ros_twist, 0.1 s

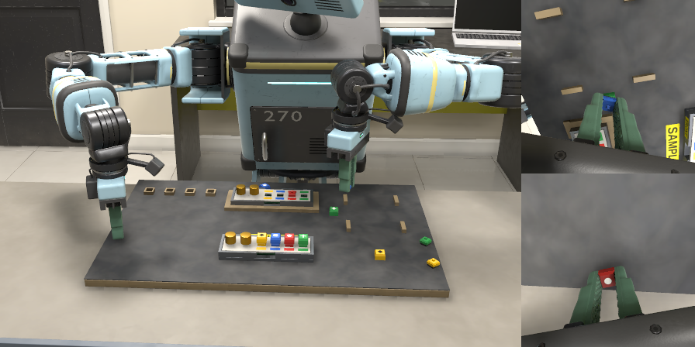R 553 -354 32, 0 0 -100, 96 28 0, 17. L 449 86 88, 0 0 -100, 92 -40 0, 14. Base. Camera 1578 -5 644, -90 -6 -43, -6 100 -1

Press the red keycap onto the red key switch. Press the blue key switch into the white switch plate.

right_twist: {linear: {x: 0.000, y: 0.000, z: 0.000}, angular: {x: 0.00, y: 0.00, z: 0.00}}
right_gripper: {position: 0.009}
left_twist: {linear: {x: -0.094, y: -0.275, z: -0.001}, angular: {x: -0.01, y: 0.03, z: 0.83}}
left_gripper: {position: 0.008}
cmd_vel: {linear: {x: 0.000, y: 0.000}, angular: {z: 0.00}}
